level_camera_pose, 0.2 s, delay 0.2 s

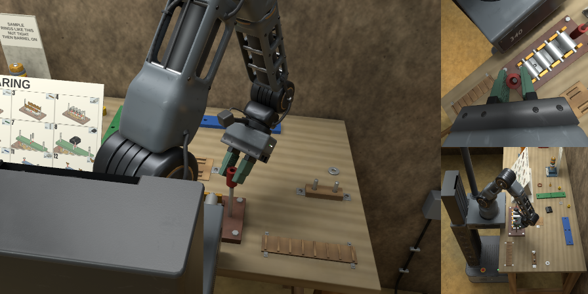R 43 531 614, -41 74 -53, -79 0 61, 23. Base. Camera 1522, 2 60 80, 100 -3 0
R511633404459574447421500561023 B500500500

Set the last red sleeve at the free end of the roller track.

R511635404459574447421500561014
